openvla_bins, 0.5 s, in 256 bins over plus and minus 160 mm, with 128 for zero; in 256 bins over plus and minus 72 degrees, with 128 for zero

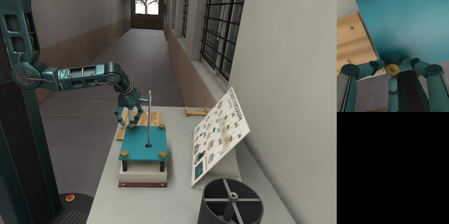R -164 51 905, -6 90 44, -70 28 -66, 39, tips 0 -28 152, 24 14 152, -25 14 153. Base. Camera 586, 6 -90 -44

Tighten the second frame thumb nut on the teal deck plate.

148 98 113 129 102 115 67 128 128 128 128 128 128 128 128 128 128 128 128
